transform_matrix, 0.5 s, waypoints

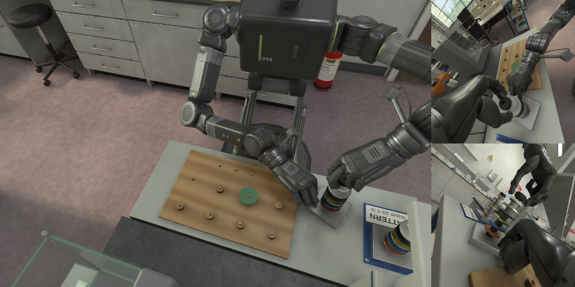R 550 169 823, 39 50 -77, 47 62 63, 0, tips 21 44 80, 18 50 125, 6 43 74, -10 40 66, -22 39 60. L 540 216 955, -1 1 -100, -45 89 2, 37, tips 16 -21 125, 23 -72 125, 6 -72 126, -10 -41 58, -22 -40 53. Base. Camera 925 40 1513, -58 -21 -78, -28 96 -5
right matrix: -0.795 0.466 0.389 0.550 0.607 0.616 0.501 0.169 -0.006 0.635 -0.773 0.823; gripper: 0.000; thumb: 0.021 0.044 0.080; index: 0.018 0.050 0.125; middle: 0.006 0.043 0.074; ring: -0.010 0.040 0.066; little: -0.022 0.039 0.060
left matrix: -0.891 -0.454 -0.010 0.540 -0.454 0.891 0.012 0.216 0.003 0.015 -1.000 0.955; gripper: 0.037; thumb: 0.016 -0.021 0.125; index: 0.023 -0.072 0.125; middle: 0.006 -0.072 0.126; ring: -0.010 -0.041 0.058; little: -0.022 -0.040 0.053
base: 0.000 0.000 0.000

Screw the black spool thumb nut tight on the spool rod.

right matrix: -0.794 0.479 0.375 0.549 0.608 0.629 0.484 0.168 -0.004 0.612 -0.791 0.807; thumb: 0.022 0.044 0.080; index: 0.021 0.033 0.118
left matrix: -0.094 -0.996 -0.006 0.539 -0.996 0.094 0.002 0.215 -0.002 0.007 -1.000 0.955; gripper: 0.038; thumb: 0.016 -0.019 0.125; index: 0.023 -0.073 0.125; middle: 0.006 -0.073 0.125; ring: -0.010 -0.040 0.064; little: -0.021 -0.040 0.060
